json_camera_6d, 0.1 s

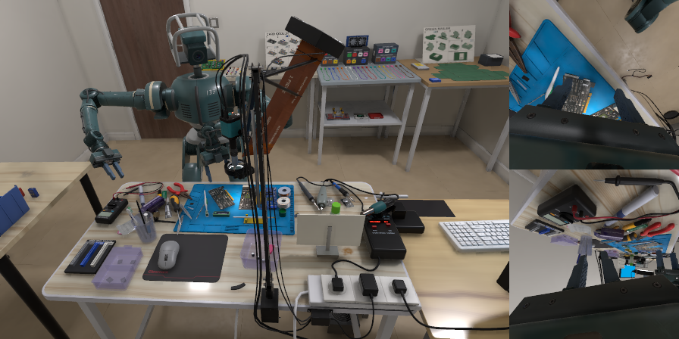R -566 26 1210, 61 75 -26, 58 -20 79, 26. L -155 27 1289, 15 90 40, 86 -32 40, 77. Base. Camera 771, -6 -84 -54
{"right": {"position": [-0.566, 0.026, 1.210], "rotation": [-0.539, 0.627, 0.562, 0.583, -0.204, 0.786], "gripper": 0.026}, "left": {"position": [-0.155, 0.027, 1.289], "rotation": [-0.486, -0.285, 0.826, 0.861, -0.318, 0.396], "gripper": 0.077}, "base": [0.000, 0.000, 0.000]}

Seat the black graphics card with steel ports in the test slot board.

{"right": {"position": [-0.566, 0.026, 1.210], "rotation": [-0.539, 0.627, 0.562, 0.583, -0.204, 0.786], "gripper": 0.026}, "left": {"position": [-0.160, 0.048, 1.268], "rotation": [-0.469, -0.300, 0.831, 0.872, -0.308, 0.382], "gripper": 0.077}, "base": [0.000, 0.000, 0.000]}
